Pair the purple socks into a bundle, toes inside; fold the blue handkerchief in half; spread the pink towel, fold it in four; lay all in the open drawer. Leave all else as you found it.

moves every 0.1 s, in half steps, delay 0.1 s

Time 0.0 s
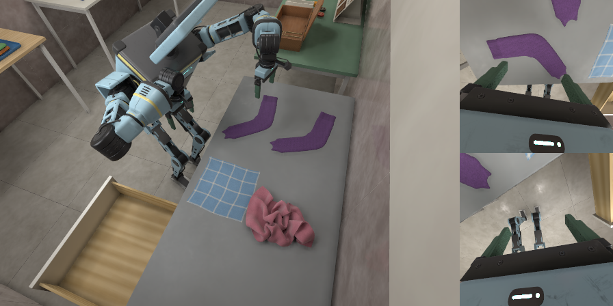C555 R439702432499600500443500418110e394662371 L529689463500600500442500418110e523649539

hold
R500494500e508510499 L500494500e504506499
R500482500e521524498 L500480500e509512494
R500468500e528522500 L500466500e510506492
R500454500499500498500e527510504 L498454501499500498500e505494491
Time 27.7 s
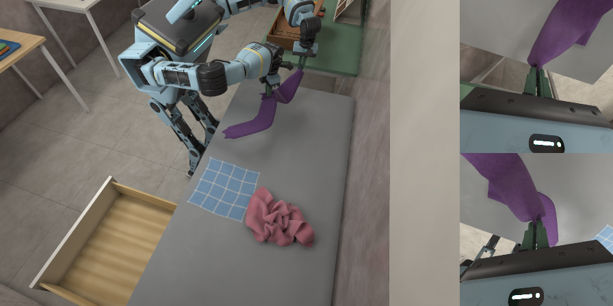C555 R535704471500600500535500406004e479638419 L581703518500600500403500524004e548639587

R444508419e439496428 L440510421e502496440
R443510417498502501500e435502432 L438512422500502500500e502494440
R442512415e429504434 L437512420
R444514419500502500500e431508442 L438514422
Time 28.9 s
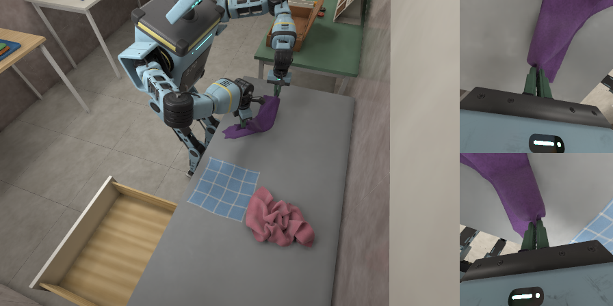C555 R503726442500600500533500406004e451645391 L549725493500600500403500526004e550643565

R458544524 L477544546
R459548521 L480546544
R464546517 L484544538
R472544508e502520499 L490544528
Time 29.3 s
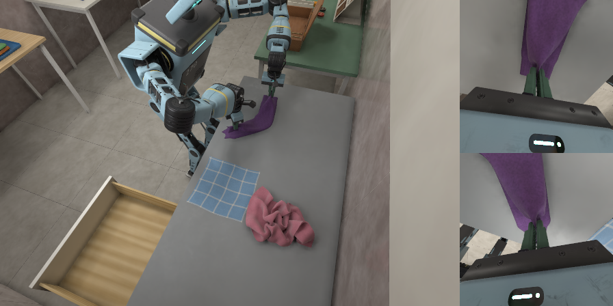C555 R494736447500600500533500406004e451651390 L544734503500600500403500526004e551647572

R482538500500500500539e503514501 L497538520502500499539
R493522499e499512498 L500522509
R498502501500500500540e500502500 L501502502499500498540
R500492500500500500538 L500492500500500500540
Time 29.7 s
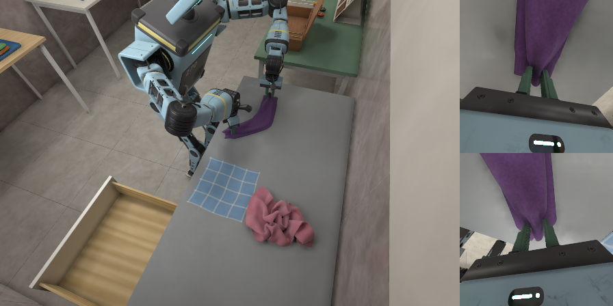C555 R491742448500600500533500406034e452654390 L544741506500600500403500526025e551651574

R500488500500500500540 L500488500500500500540
R502486499500500500531 L501486497500500500539
R503486501500500500538 L499486498500500500540
R503486501 L499486498500500500532
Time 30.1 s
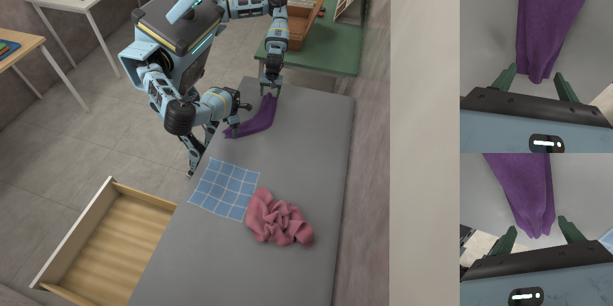C555 R491739448500600500533500406091e451653389 L544738506500600500403500526083e551650575

R503486501 L499486498e498486496
R500492500
hold
hold
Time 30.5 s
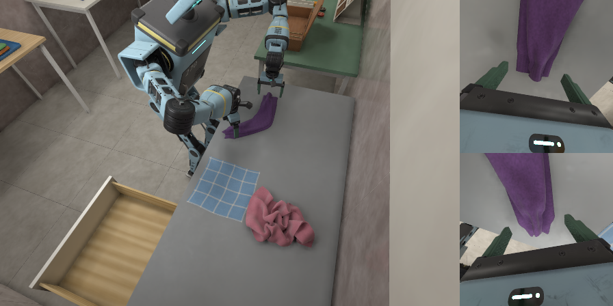C555 R492737448500600500533500406108e451652389 L543736506500600500403500526108e551647575

hold
R500502500 L500502500
R499516498 L502516499
R501532497501502502500 L503534501
R502540499 L503542501500498500500
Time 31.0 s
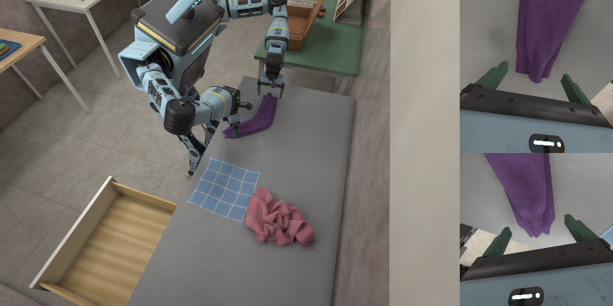C555 R491740448500600500533500406108e451652389 L544738506500600500403500526108e551648575

R500536500 L502536499
R500524500 L500522500
R500512500 L498510501
L500506500
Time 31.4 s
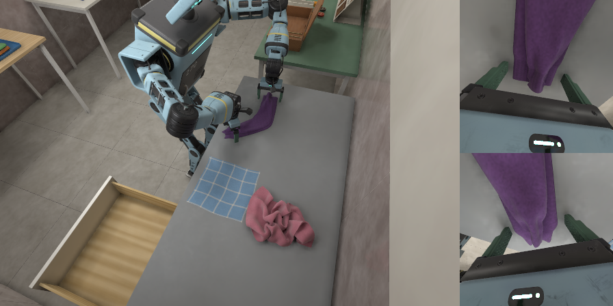C555 R492746448499600500532500405108e452657390 L544745506500600500403500525108e551653573

R500506500
L500504500
R500504500499500498491 L500504500500500500491
R500504500501500497500 L500504500498500501500
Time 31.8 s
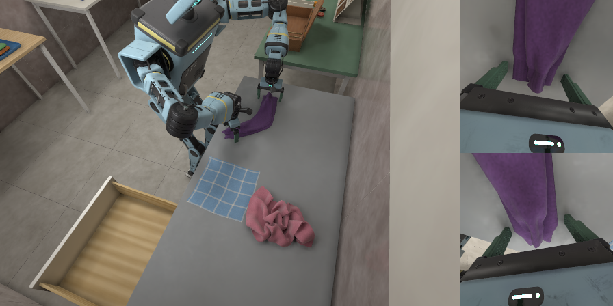C555 R492746448499600501532501405107e452657390 L544745506500600500403500525108e551653573

R499502498500500496491 L500504500496500502491
R500502500501500493500 L500502500496500502500
R500502500503500492491 L500502500495500503491
R500502500503500492500 L500502500493500504500
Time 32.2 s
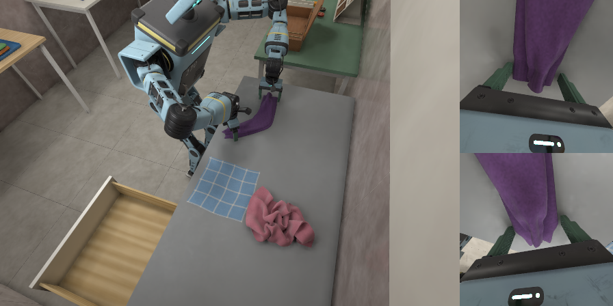C555 R492746448503600501532500405093e451658389 L544744506500600498403500525092e551653575

R501502497502500490491 L498502501492500502491
R501502497504500486500 L498502501488500504500
R501502497506500481491 L498502501485500506491
R501502497508500476500 L500502500480500506500
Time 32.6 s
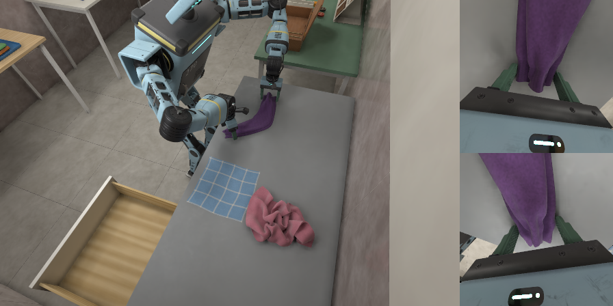C555 R492746448512599505532501405071e447659387 L544744506497599489403500525069e551654579

R501502497507500471491 L496504502476500506491
R501502497508500469500 L496504500474500507500
R501504497510500468491 L500504500472500508491
R503504496511500465500 L502504499471500509500
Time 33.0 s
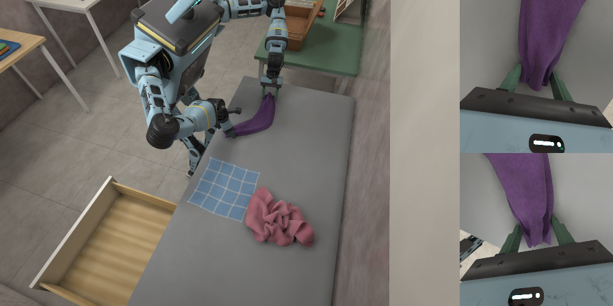C555 R491745448530595511532501405060e436663383 L544744506494596474403500525058e550657589

R503504494510500463491 L499504498471500509491
R504506495510500463500 L497506499471500509500
R503506494511500465491 L497506499469500510491
R504506495509502466500 L499506498471500509500
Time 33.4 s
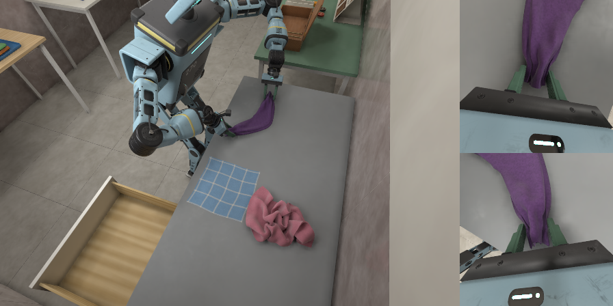C555 R491744448557579521533501406040e419670380 L544743506488586451403500525037e546662601

R503506496509502466491 L499506498471500509491
R505506497510500468500 L499506498473500510500
R504506495507500471491 L501504497477500508491
R503508496504500482500 L501506497487500505500
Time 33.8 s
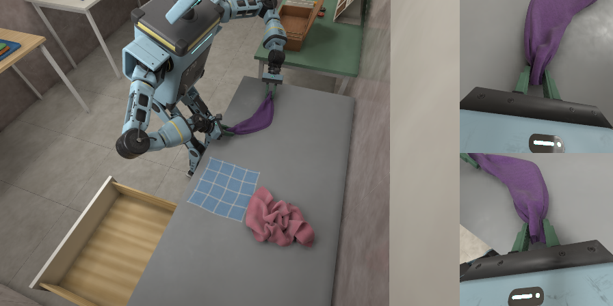C555 R491744448575560527533501406024e405678381 L544743506483573433403500525020e542668610

R504508495500502496491 L499506498495500503492
hold
R505508493496502502494 L499506498501500502495
hold
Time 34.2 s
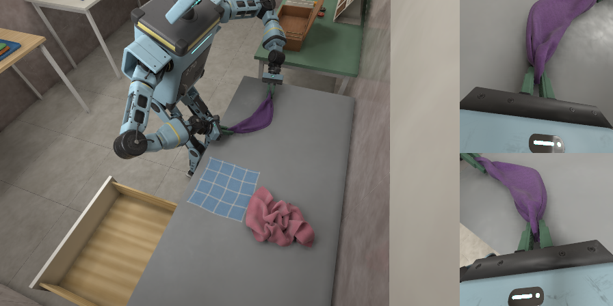C555 R491744449578556528533501406013e401680382 L544742506482569430403501525011e540671613

R504508491498502501497
L499504498
R504508491498502501497 L499504498503500501496
hold
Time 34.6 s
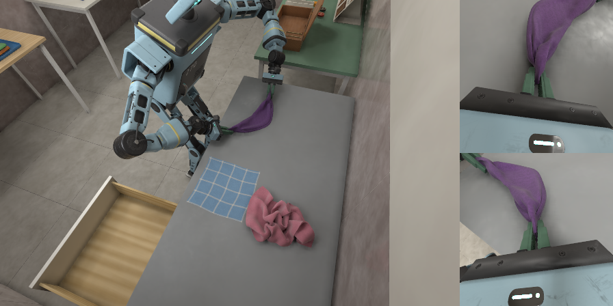C555 R491744449578555529533501406006e401680382 L544742506482569430403500525008e540671613

hold
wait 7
R515492494493504513500
R525478496489504526500
R531466504488502533500
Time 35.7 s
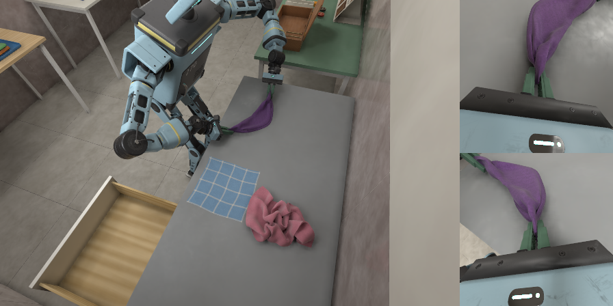C555 R492743448577558526532501405007e403679381 L544742506483569430403500525008e540671613

R531464507486502537500
R532460510485500540500
R538462512483494541500
R543464513481490542500e625412527
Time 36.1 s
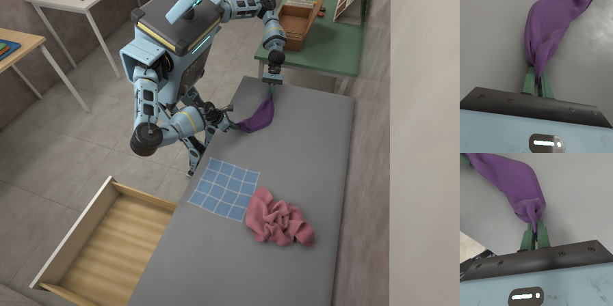C555 R499736449559579519532499405007e423668380 L544742506482569430403500525008e540671613

R548468518481484542500e623414541
R550474521480478540500
R551480523482474539500
R552486525482472539500
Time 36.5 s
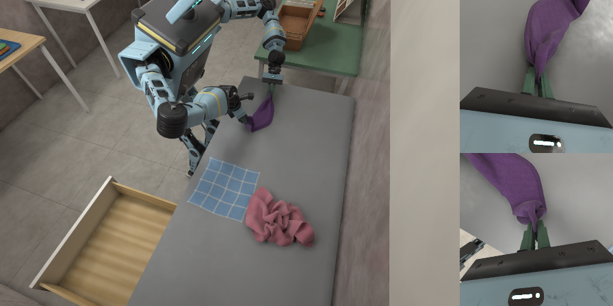C555 R509729453531594511544497410007e448651388 L544742506482569430403500525008e540671613

R547494529479474538500
R543502534477474534500
R537514537474474532500
R534522539471472531500
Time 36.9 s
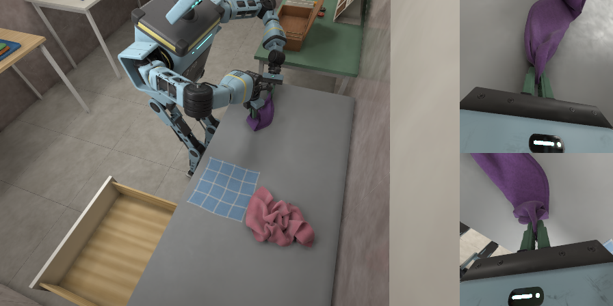C555 R518727458506600502560498420006e469646404 L544742506482569430403500525008e540671613

R533526541470472529500
R530530541470474529500
R528532535473480526500
R523536531476486519500
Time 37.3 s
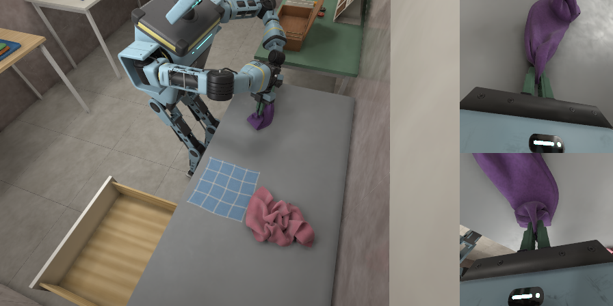C555 R526733468482596477577499436006e486651429 L544742506482569430403500525008e540671613

R519538524482492514497e525538586
R515538519485498510513e516538573
R511526512491500505500e508526545
R505512506498498501527
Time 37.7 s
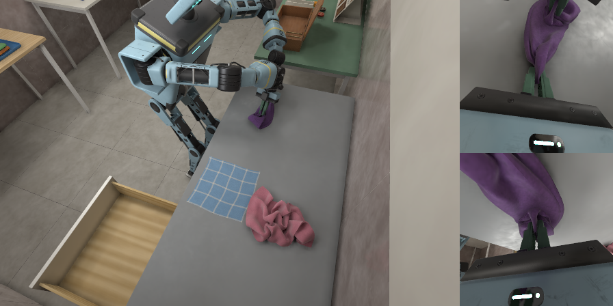C555 R530740473472588462581500441013e492660448 L544742506482569430403500525008e540671613

R503502501
R501502502500500500526
R502504504
R504502503500500500526
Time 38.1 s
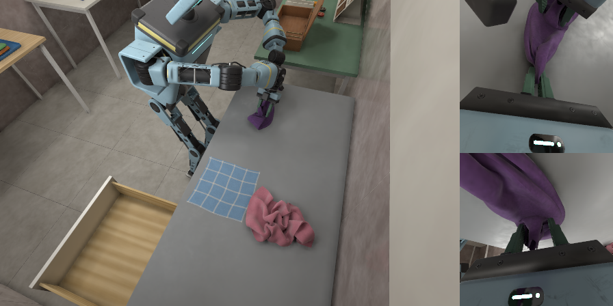C555 R531742475472588461581500442046e492662451 L544742506482569430403500525008e540671613

hold
R504500503500500500519
R505498504502500499500
R503492505503500496500
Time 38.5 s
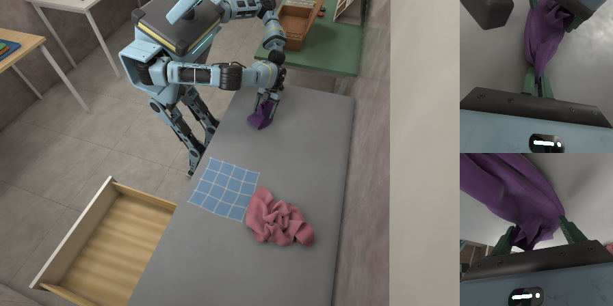C555 R531742475472588461581500442092e492662452 L544742506482569430403500525008e540671613

R506472508510500493500
R508452511517500489500
R511442512519500485500
R509448513518500486500
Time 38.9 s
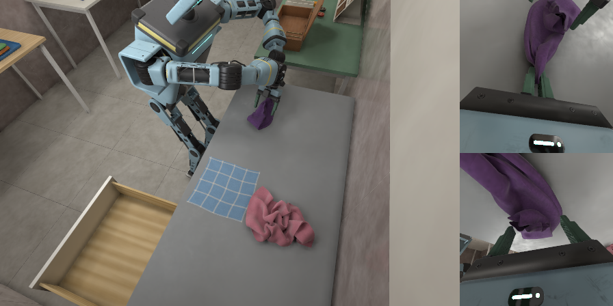C555 R533736477476591467581500442092e492657447 L544742506482569430403500525008e540671613

R506468508511500492500e492472477
R501488502
hold
hold
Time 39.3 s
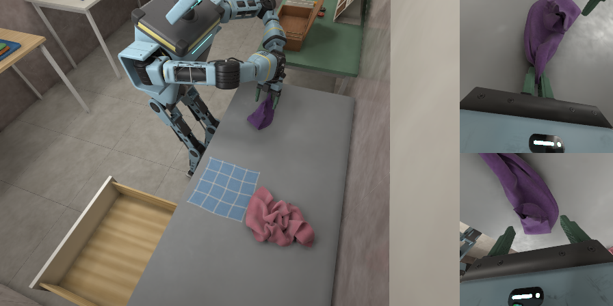C555 R534728479483595475581499442092e490651442 L544742506482569430403500525008e540671613

hold
hold
R502502499
hold
R502502499
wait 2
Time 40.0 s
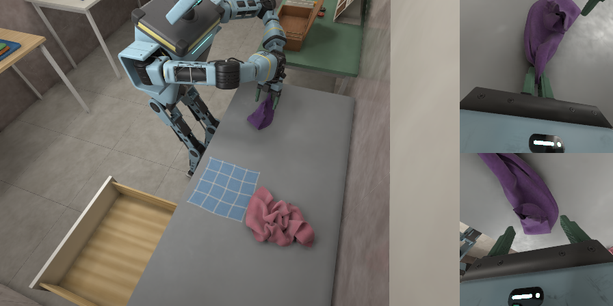C555 R534729479483595475581500442092e490652442 L544742506482569430403500525008e540671613

R488492473507500496500 L496496493508502498500
R473482444513500491500 L495486487516502496500
R463474422517500489500e449466387 L493476479520500494500
R457474419519500488500e437468384 L493474479524500494500
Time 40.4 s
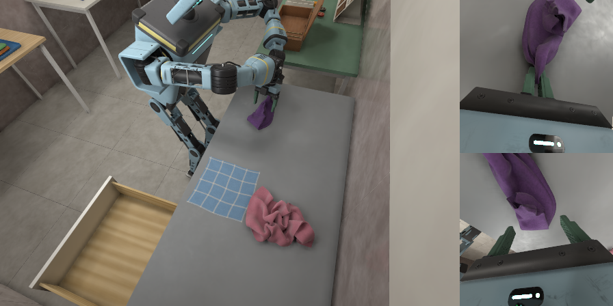C555 R532727473486597479581499442092e487649432 L543741505483573434403500526008e542668610

R459472418519500488500e427476387 L494474480524500494500
R458474416519500488500e415484391 L495476482524500494500
R458472416519500488500e410488403 L495474482524500494500
R458472416519498488500e403496411 L492474480524502494500
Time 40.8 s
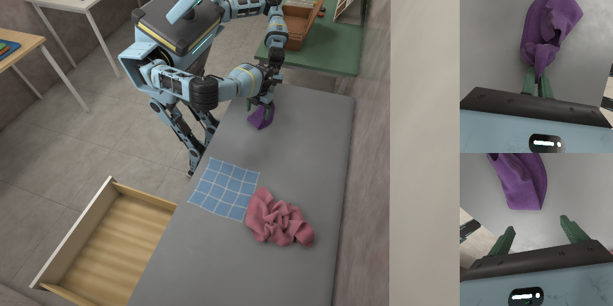C555 R523721455495600493581500442092e472644408 L542736501486584448403500525008e547661601

R454478418517498489500e400500422 L491478478524502494500
R454478418515498490491 L491476475525502491500
R450478418507496496500 L489478470527508490500
R446480415498492501491 L485478463530514489500
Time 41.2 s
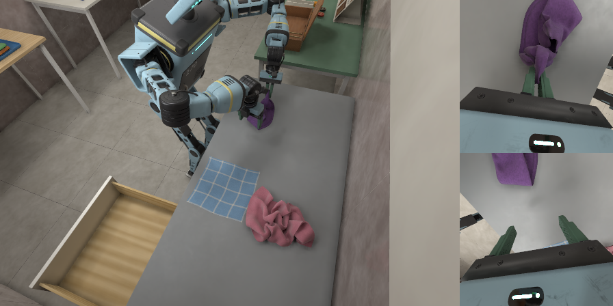C555 R512715435504600507582500443083e450643390 L540730495491594467404500527008e550653588

R442484415495490503491e422496471 L483480459532518488500e500460394
R442484415494490505491e422496476 L482482457532518488500e492462391
R440484416494492505491e424500479 L480486458532516488500e484474389
R446486422493492504491e428502484 L481490460528516490500
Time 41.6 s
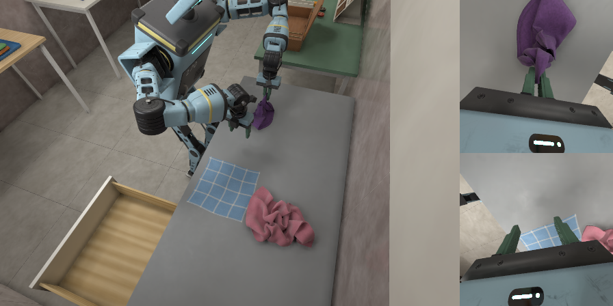C555 R500711416502600503586500449065e432643382 L536726486497600491408501539008e550646566

R466492452496494502491 L487496475517510493500e491516444
R489496483498498501495 L495498491505504497500e504544491
Le510558515
R502500504 Le507560514
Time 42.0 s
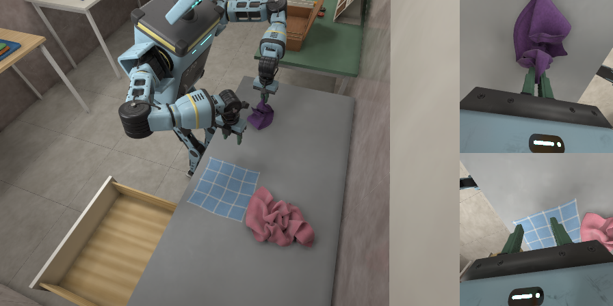C555 R493710408501600501588500452055e421644380 L534725482501600501410500544008e548648554

Le504560512
Le502562508
L500502500e498562505
R498498496501500502495 L498502496505502497500e494550489
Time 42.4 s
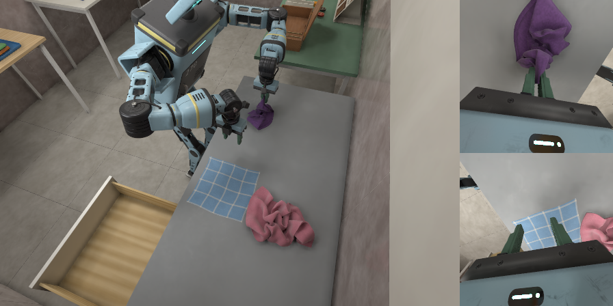C555 R493710408501600501588500452055e421643380 L534725482501600501410500544008e549661557

R489496483498498501500 L487502480518510491500e485520449
R482496474498496501500 L477506465527516483500
R485496481 L470510455534520478500
R494500492 L469518458534522475500
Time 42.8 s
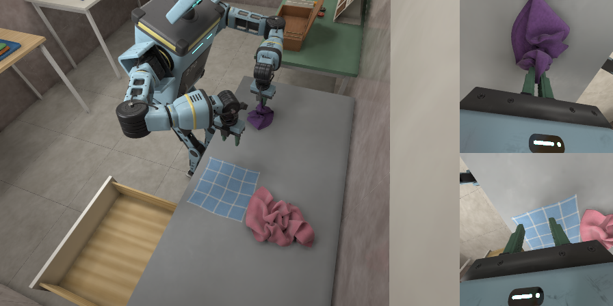C555 R491709404500600500588500453050e419644380 L531726477510598515414501551008e546667546

L468522460534522475500e439486388
L470524464534518478500e431480394
L474528468528514481500e432496414
R500500500 L479532473520510483500e439516435
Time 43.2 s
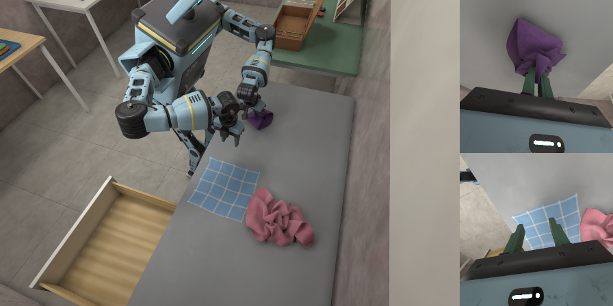C555 R491709404500600500589500453050e418644380 L524731469530588537422500563008e533664522

L484536479514504488500e448528453
L489532483509502491513e460534467
L493518490504500495500
L495508494502500499532
